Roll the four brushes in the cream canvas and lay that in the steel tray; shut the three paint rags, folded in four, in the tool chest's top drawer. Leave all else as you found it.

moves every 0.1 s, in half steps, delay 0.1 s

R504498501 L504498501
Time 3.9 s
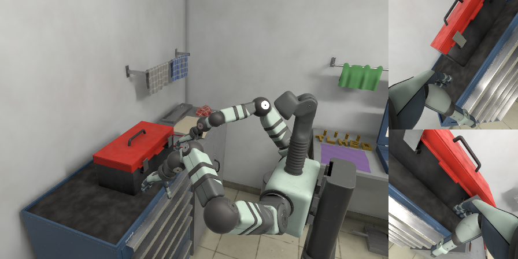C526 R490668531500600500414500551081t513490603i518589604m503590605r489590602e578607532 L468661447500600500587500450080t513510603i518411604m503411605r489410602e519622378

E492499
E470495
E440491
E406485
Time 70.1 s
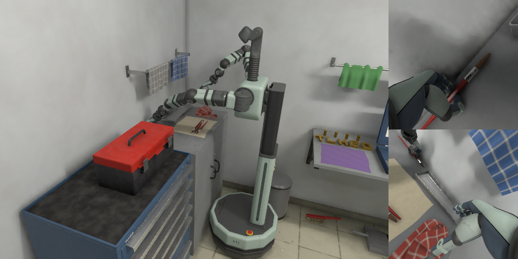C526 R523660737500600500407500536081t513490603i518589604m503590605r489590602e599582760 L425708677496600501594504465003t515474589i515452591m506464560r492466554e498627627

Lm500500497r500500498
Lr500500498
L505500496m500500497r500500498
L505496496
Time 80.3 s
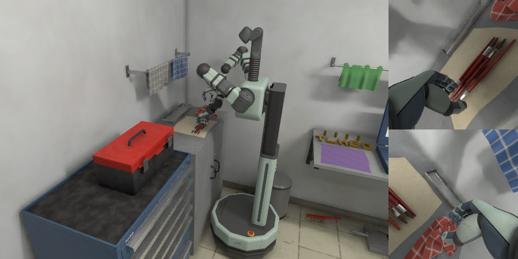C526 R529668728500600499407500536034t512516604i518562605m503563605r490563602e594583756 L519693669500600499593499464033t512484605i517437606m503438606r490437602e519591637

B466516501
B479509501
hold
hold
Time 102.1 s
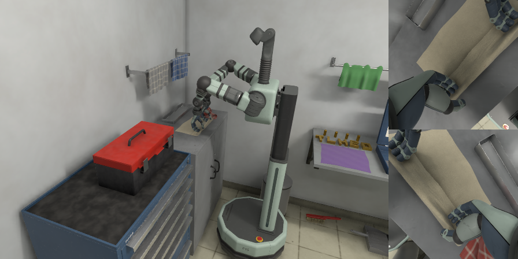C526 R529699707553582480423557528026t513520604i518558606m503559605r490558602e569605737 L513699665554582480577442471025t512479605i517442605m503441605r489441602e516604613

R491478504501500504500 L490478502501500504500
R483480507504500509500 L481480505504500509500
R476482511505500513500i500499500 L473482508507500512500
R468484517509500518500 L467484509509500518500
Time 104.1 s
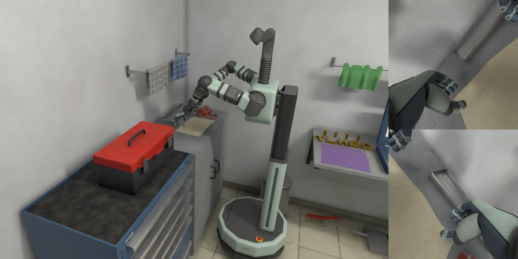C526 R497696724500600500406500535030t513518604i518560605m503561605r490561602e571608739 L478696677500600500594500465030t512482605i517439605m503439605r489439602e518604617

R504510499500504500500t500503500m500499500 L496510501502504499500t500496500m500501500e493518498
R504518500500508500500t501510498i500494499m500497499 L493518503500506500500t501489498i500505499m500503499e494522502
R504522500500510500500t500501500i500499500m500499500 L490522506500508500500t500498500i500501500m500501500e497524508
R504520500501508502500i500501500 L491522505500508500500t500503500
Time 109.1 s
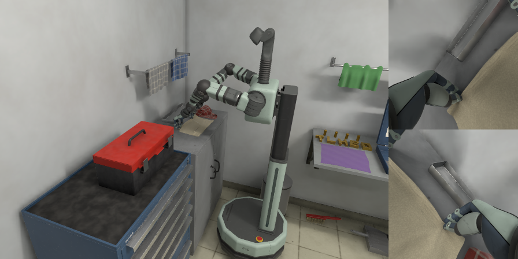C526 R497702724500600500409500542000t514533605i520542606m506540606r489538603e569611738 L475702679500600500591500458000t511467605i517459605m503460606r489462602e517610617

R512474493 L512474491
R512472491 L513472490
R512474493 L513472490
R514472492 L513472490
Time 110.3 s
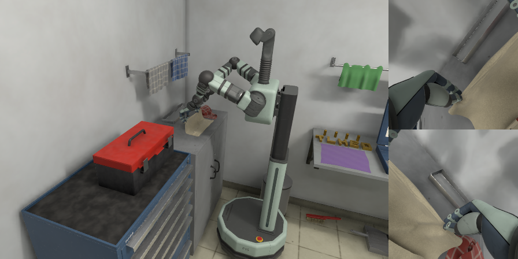C526 R509686719500600500410500543000t514533605i520542606m506540606r489538603e577600741 L487687673500600500591500458000t511467605i517459605m503460606r489462602e519595610

R521484488 L523486487
R516488492 L516490492
L509494495
R503498497
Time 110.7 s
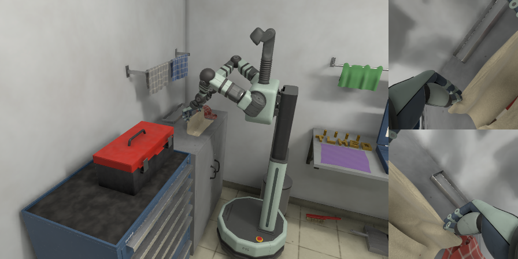C526 R512684717500600500410500543000t514533605i520542606m506540606r489538603e578598741 L491684672500600500591500458000t511467605i517459605m503460606r489462602e520592609

hold
hold
L501498497
hold
R507496495 L507496495
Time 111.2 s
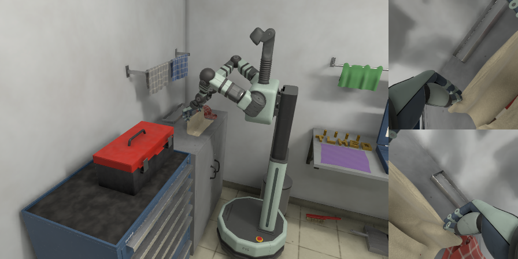C526 R512684717500600500410500543000t514533605i520542606m506540606r489538603e578598741 L491684672500600500591500458000t511467605i517459605m503460606r489462602e520592609

R514494492 L514494492
R522492489e504502505 L522490489e498498490
R527492485 L528488485e498496490
R530492484 L530488484e503490492
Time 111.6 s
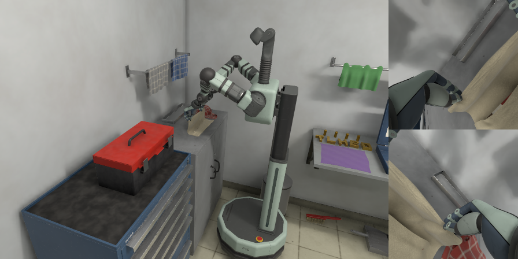C526 R516683716500600500410500543000t514533605i520542606m506540606r489538603e580597742 L495683670500600500591500458000t511467605i517459605m503460606r489462602e520591607

R528490485 L530488484
R528492485501500497500 L530490484
R528496485500498496500 L530492484499500498500
R530500484499498496500 L530494484499500496500
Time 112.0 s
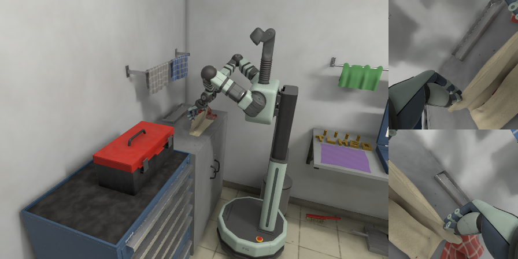C526 R522682713501600500410501543000t514533605i520542606m506540606r489538603e581595741 L501681667500600499591499458000t511467605i517459605m503460606r489462602e522587606

R531500486498500494500 L532498483498500494500
R529500487498500494500 L532502483498500494500
R528500485498498494500 L532502483498500494500
R530504484498498494500 L530504484498500494500
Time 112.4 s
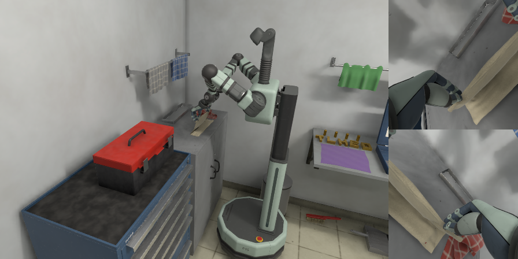C526 R528682710505600498409505542000t514533605i520542606m506540606r489538603e582594741 L508681664504600498591495458000t511467605i517459605m503460606r489462602e523586606

R528506485498500494500 L530506484498500494500
R528508485498500494500 L530508484498500494500
R527510485498500494500 L528512485498500494500
R527512487498500494500 L527514485497500493500
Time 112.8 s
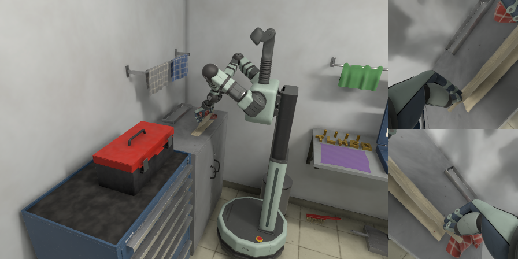C526 R534684707509600496410509542000t514533605i520542606m506540606r489538603e582593741 L514683661509600497591491458000t511467605i517459605m503460606r489462602e523585606

R527514487498500494500 L527514485495500493500
R521510488496500495500 L523512487
R515508490 L518510491499500496500
R510504494499500498500 L510504494
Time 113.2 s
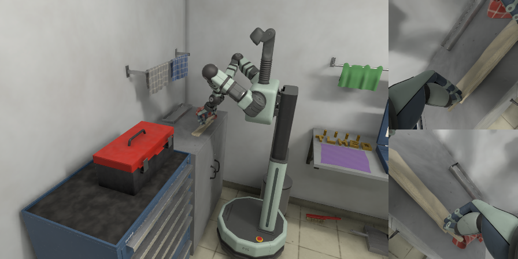C526 R538686705512599494410513541000t514533605i520542606m506540606r489538603e581594741 L518686659512599494590487459000t511467605i517459605m503460606r489462602e523586607

hold
hold
hold
hold
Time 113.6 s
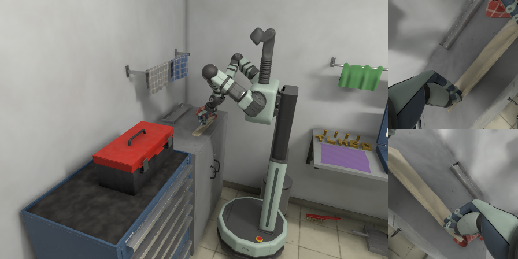C526 R539687705513599494410514541000t514533605i520542606m506540606r489538603e581594741 L519686659513599494590486459000t511467605i517459605m503460606r489462602e523586607

hold
hold
hold
R505500496499500498500 L505502496
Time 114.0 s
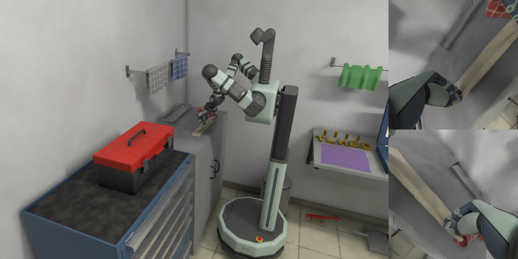C526 R539687705513599494410514541000t514533605i520542606m506540606r489538603e581594741 L519686659513599494590486459000t511467605i517459605m503460606r489462602e523586607

R509504495 L510504494499500498500
R512506493499500496500 L514508492499500496500
R516508492498500494500 L518510491498500494500
R518510491498500494500e496514506 L519510488495500493500
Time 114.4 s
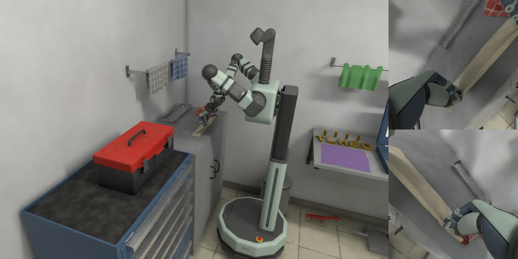C526 R541688704515599493410516541000t514533605i520542606m506540606r489538603e580594741 L521687658515599494590484459000t511467605i517459605m503460606r489462602e523587607

R518510491498500494500e496514506 L519510488495500493500
R518510491498500494500 L518512491498500494500
R516510492497500493500 L518512491498500494500
R515512490497500493500 L515512490498500494500
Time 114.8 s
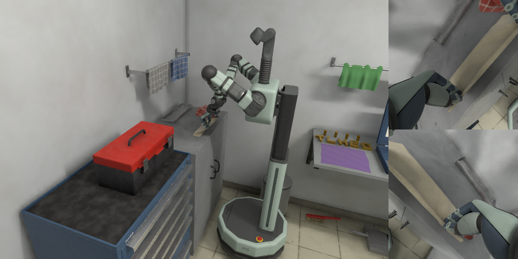C526 R545690703519598491411521541000t514533605i520542606m506540606r489538603e579596741 L525690656520598491589479459000t511467605i517459605m503460606r489462602e522588608

R514514492498500494500 L516514492498500494500e489516500
R514516492498500494500 L514516492498500494500
R512514493496500495500 L514516492498500494500
R512514493496500495500 L514516492498500494500
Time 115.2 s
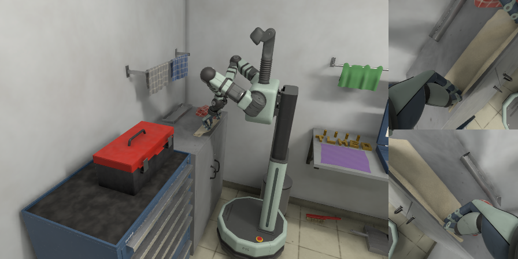C526 R547694701524597489412526540000t514533605i520542606m506540606r489538603e578598741 L528693655524597489588474460000t511467605i517459605m503460606r489462602e521590609

R514514492498500494500 L514516492497500493500
R510512494498498494500 L510512494
R507508495 L509508495499500496500
R505504496499500498500
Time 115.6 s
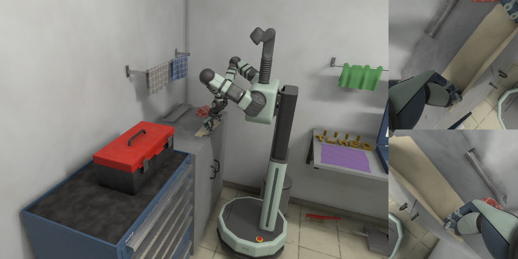C526 R550697700528595487413530539000t514534605i520542606m506540606r489538603e577600742 L531696654528595488587470460000t511467605i517459605m503460606r489462602e520593609

hold
L501500497
hold
hold
hold
